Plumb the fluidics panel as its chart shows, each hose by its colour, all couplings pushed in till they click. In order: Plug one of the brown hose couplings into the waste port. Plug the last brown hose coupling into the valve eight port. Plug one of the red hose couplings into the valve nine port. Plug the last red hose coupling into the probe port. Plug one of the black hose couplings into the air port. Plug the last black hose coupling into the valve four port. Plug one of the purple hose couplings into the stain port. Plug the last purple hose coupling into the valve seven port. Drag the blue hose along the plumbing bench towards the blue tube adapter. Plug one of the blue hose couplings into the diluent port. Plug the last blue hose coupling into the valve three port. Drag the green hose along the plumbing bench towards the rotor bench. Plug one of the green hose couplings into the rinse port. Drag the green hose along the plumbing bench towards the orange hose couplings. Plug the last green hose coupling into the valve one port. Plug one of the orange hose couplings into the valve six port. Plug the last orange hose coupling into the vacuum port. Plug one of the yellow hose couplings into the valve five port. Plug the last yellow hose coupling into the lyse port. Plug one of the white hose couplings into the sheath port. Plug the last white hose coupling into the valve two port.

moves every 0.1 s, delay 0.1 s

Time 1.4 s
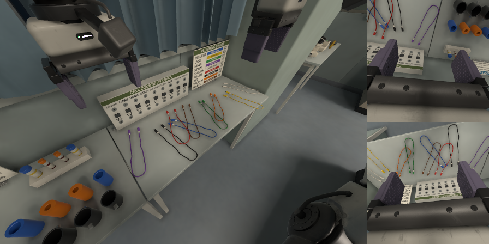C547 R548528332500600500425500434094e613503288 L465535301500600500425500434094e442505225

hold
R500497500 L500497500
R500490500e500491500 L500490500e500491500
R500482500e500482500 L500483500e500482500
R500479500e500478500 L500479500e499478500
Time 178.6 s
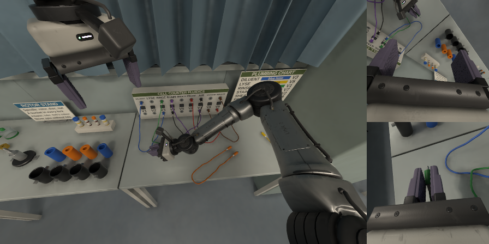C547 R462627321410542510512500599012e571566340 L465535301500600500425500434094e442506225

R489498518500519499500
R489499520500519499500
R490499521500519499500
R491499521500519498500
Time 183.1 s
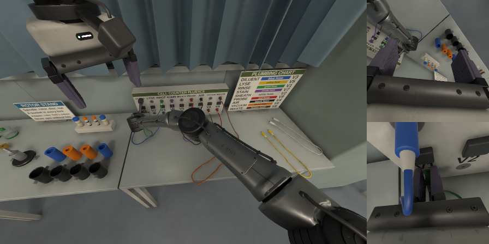C547 R438636391491549587599500510012e512583322 L465535301500600500425500434094e442506225

R500498500500500500510
R500498500500500500509
hold
hold
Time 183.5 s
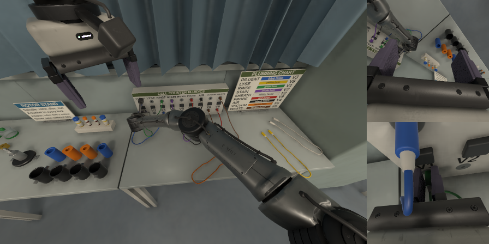C547 R437635391491549587599500510022e512583323 L465535301500600500425500434094e442506225

R501500498
R501496490
R504492482
R513490477
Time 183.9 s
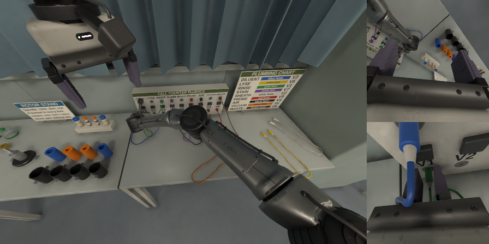C547 R438634387491549587599500510021e514580325 L465535301500600500425500434094e442506225

R523490478
R526492482
R521495488e520486511
R511498493
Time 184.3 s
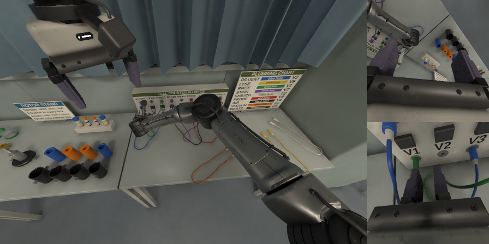C547 R448630379491548587599500511021e525573331 L465535301500600500425500434094e442506225

hold
R500500500
hold
hold
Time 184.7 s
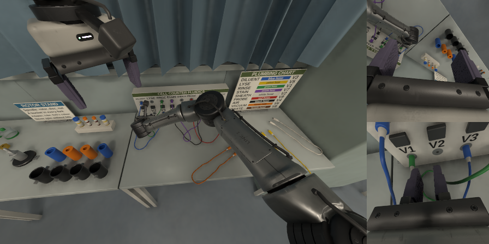C547 R449630379491549587599500510021e526572331 L465535301500600500425500434094e442506225

R500500500
R500498500 L500498500
R500493500e500493500 L500493500e501493500
R500486500e499485500 L500486500e500485500
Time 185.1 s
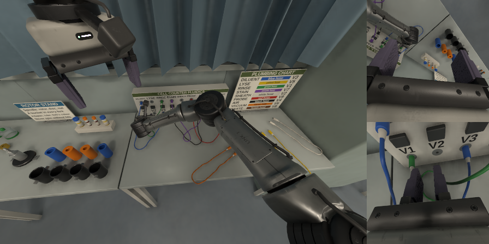C547 R449630379491549587599500510021e526572331 L465534301500600500425500434094e442505225

R500479500e500479500 L500479500e500479500
R499474500e501476500 L500475500e501478500
R500473500e501476500 L500473500e502478501
R500476500e500477500 L500476500e501479501
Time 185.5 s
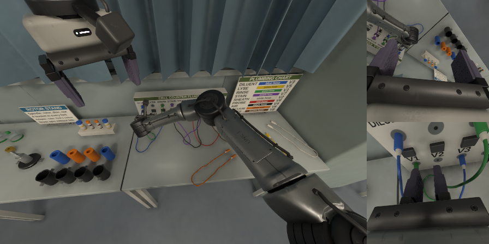C547 R448628379491549587599500510021e526571331 L465533301500600500425500434094e442505225

R500480500e500480500 L500479500e500479500
R500481500e500480500 L500481500e500479500
R501480500e500480500 L500480500e500479500
R500479500e500479500 L500480500e500480500
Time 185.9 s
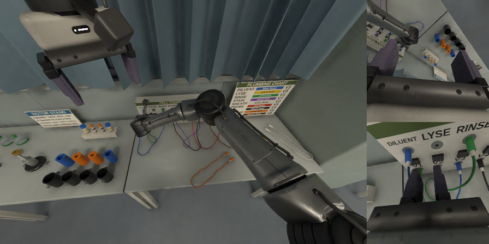C547 R449628379491549587599500510021e526571331 L465533301500600500425500434094e443505225

R500481500e500481500 L500480500e500480500
R500481500e500480500 L500480500e500480500
R500483500e499482500 L500483500e499480500
R500488500e498485499 L500489501e497483500
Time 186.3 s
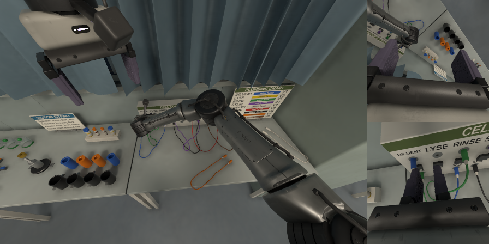C547 R449628379491549587599500510021e526571331 L465533301500600500425500434094e442505225

R500496500
hold
L500500499
hold
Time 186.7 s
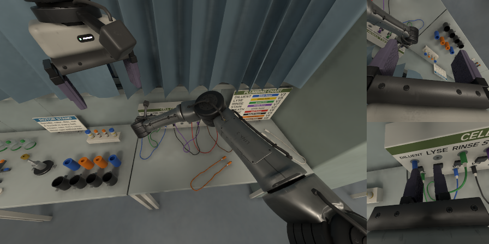C547 R449630379491549587599500510021e526572331 L465535301500600500425500434094e442506225

hold
R512503495500504500506
R526508489500508500500
R540513485499511501500
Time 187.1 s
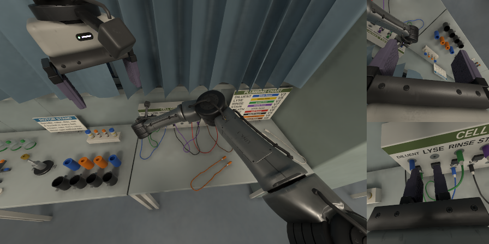C547 R454632377496549587600500505021e528572332 L465535301500600500425500434094e442506225

R547515482499514501500
R550516480499516500500
R550517479499516500500e523506507
R551518479499516500500e522505506
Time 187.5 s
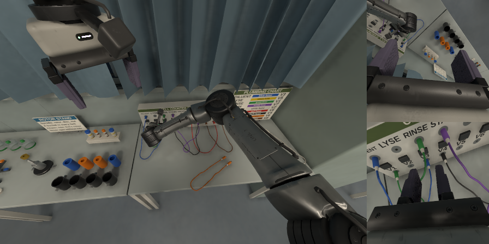C547 R474638369514550586599501484027e538574336 L465535301500600500425500434094e442506225

R552517479499516500500
R551517479498516501500
R551518479498515501500
R551517478499515500500
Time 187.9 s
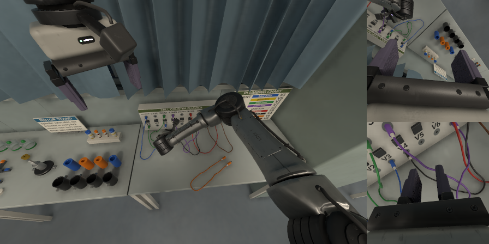C547 R496646360531552579593502462027e549579338 L465536301500600500425500434094e441506225

R551517478499516500500
R550517478499516500500e526511502
R550517478499516500500e527511501
R550517478499516500500e529512500
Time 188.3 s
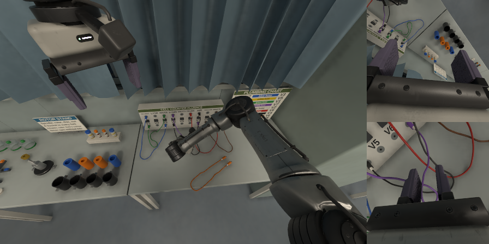C547 R517652351548553570582501443027e561583339 L465535301500600500425500434094e442506225

R550517478499516501500e530513498
R550517478499516501500e532512497
R550516478498515500500
R549516478498515500500
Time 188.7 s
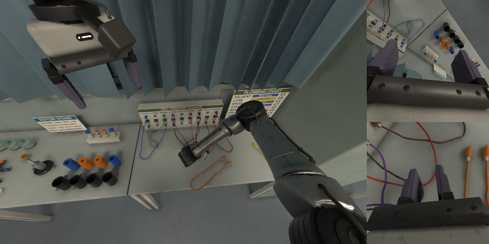C547 R539660342562555556567501426027e574589338 L465535301500600500425500434094e442506225

R547516479499515500500
R538513483499512500500
R526509488499508500500
R513504494500505501500
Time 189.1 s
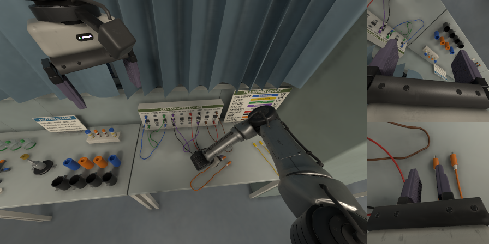C547 R555665335571556544553500415027e586592336 L465535301500600500425500434094e442506225

hold
R500500500500500500500
hold
R501501501
R507508504501500498500
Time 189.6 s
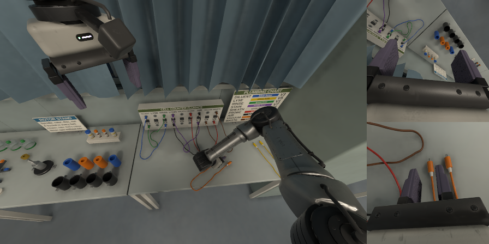C547 R556666334571556543552500414027e587592335 L465535301500600500425500434094e442506225

R514516508502500495500
R517519508502500495500
R515519507501500497500e498506499
R510518506
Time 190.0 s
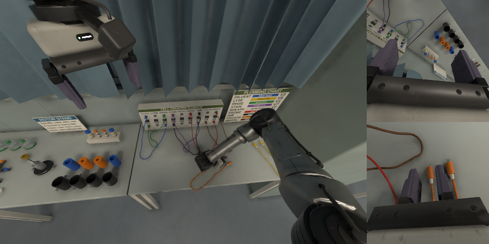C547 R562672337574551544551500414027e587595335 L465535301500600500425500434094e442506225

R506515504501499499500
R503509501
R501503500500500500500
hold
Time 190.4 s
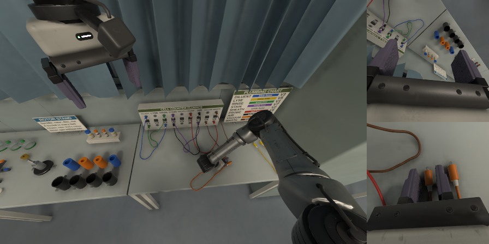C547 R564677338574549545552500414027e586597335 L465535301500600500425500434094e442506225

L500500500
R500501500500500500473
hold
hold
hold
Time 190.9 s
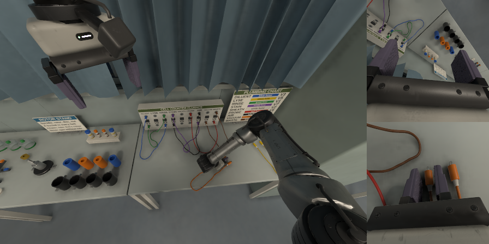C547 R564677339574549545552500414014e586597334 L465535301500600500425500434094e442506225

hold
hold
R500499499
R498487500499499500500
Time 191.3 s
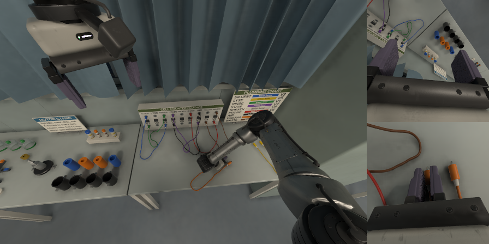C547 R564677338574549545552500414011e586597335 L465535301500600500425500434094e442506225

R493474503499498500500
R483466514500494500500
R472464524500489500500
R465465530500485500500
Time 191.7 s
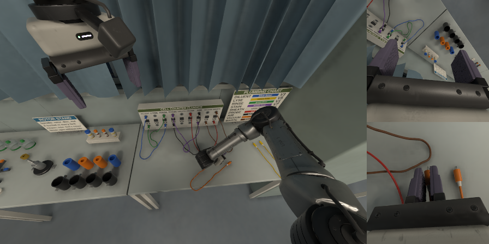C547 R557664344570550551559499420011e587590336 L465535301500600500425500434094e442506225

R463467532501484500500e487476507
R464468533501483500500
R463468533500483500500
R463468532500484500500
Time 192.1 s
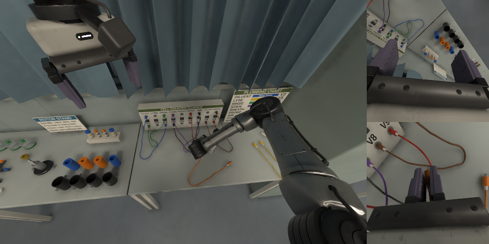C547 R542650357555550567577499436011e582580338 L465535301500600500425500434094e442506225

R462469532501484500500
R461473534501483500500e487480503
R459478535500483500500
R458486537500483500500
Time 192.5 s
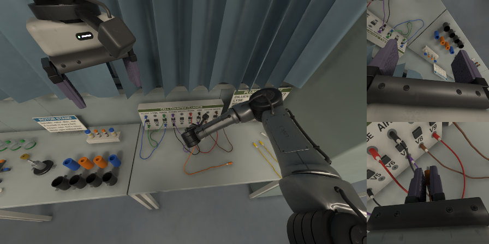C547 R524638372538549578590499457011e576572340 L465535301500600500425500434094e442506225

R457496537500483501500
R459508534500482501500e484510501 Le499500500
R465521528500481500500e487517501 Le499500499
R478538517500481500500
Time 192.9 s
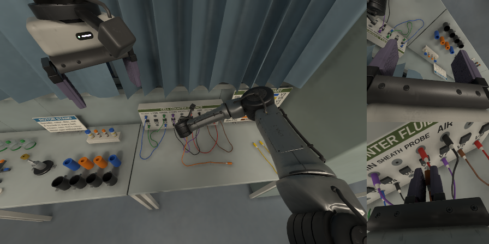C547 R507641386517549585598499481011e569575340 L465535301500600500425500434094e442506225

R489551507500482500500
R498556501500483501500e507535496
R505553499500485501500
R518537501500490500500
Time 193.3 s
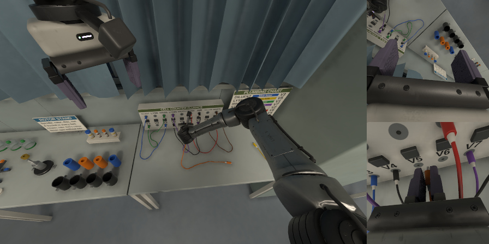C547 R505662388495549587600500506011e570588339 L465535301500600500425500434094e442506225

R525519504499495500500
R522507512499498500500
R512502517
R503500513
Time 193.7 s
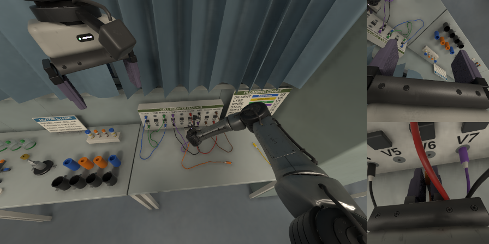C547 R513667393491549587599499511011e575589338 L465535301500600500425500434094e441506225

hold
hold
hold
R500500503500500501500
R500499505
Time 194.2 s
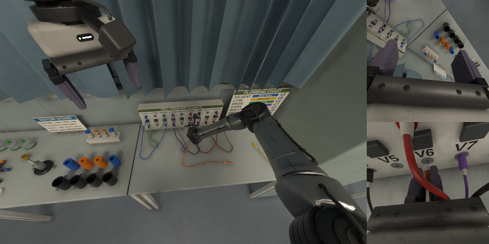C547 R513667394491549587599499511011e575589338 L465535301500600500425500434094e442506225

R501499505
hold
R500499501
hold
